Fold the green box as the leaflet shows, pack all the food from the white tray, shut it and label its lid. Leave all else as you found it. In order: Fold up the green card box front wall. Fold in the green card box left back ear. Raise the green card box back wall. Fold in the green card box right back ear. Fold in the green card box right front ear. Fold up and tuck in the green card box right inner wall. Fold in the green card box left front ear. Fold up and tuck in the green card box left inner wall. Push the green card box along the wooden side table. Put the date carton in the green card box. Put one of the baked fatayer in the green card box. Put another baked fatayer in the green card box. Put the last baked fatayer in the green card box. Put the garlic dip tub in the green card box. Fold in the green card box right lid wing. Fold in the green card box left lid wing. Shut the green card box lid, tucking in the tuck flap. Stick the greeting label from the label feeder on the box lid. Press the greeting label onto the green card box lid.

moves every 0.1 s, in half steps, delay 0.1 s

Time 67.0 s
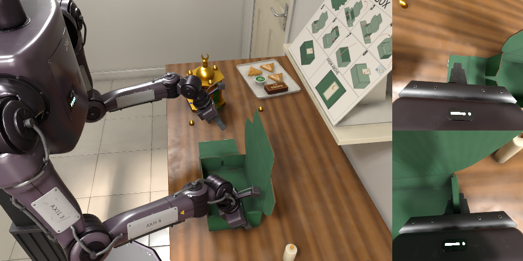C542 R530731393545589504508500400009e431661343 L517713490553584490509483402000e404665468

L493522522482508527500
L491520518483508530500
L491520516483508530500
L492518514482508527500
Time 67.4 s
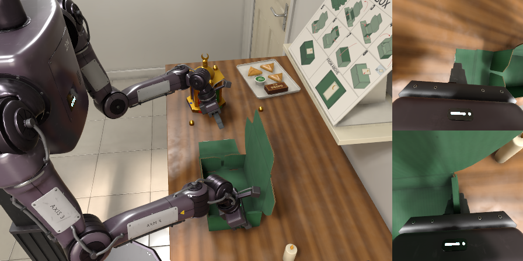C542 R530731393545589504508500400009e431661343 L516718495534591475508471405000e422662469

L496510509490504517500
hold
hold
hold
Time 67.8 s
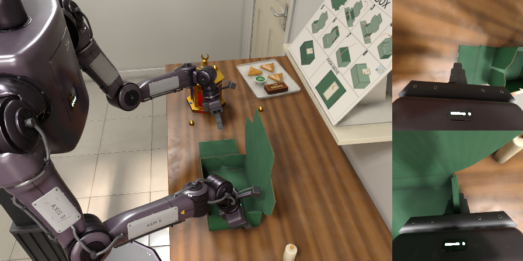C542 R530731393545589504508500400009e431661343 L515721497524592468509466407000e432659472

hold
hold
hold
R495520496504500498500 L501516498
R495520496508500496500 L504534498500502500500
